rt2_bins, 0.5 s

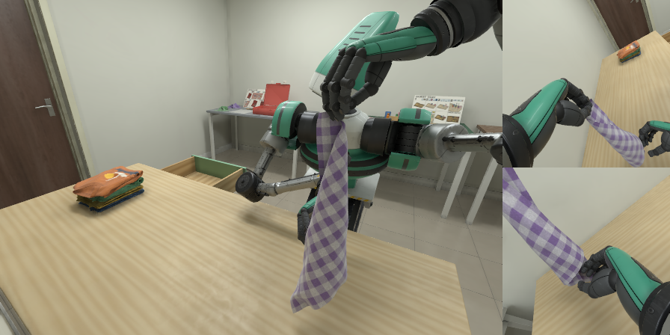R 506 85 935, 68 60 -42, 66 -75 0, 16, tips 15 31 125, 21 63 125, 4 62 125, -13 63 122, -28 65 109. L 549 86 1225, 13 -30 -95, -39 86 -32, 0, tips 16 -49 120, 21 -56 125, 4 -55 125, -13 -51 121, -27 -53 109. Base. Camera 940 172 1286, -78 -50 -38, -54 84 -1

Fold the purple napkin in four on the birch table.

0 136 141 128 124 132 130 213 128 128 128 128 128 128 128 128 128 128 128 128 128 128 128 128 128 128 128 128 128 255 128 128 128 128 128 128 128 128 128 128 128 128 128 128 128 128 128 128
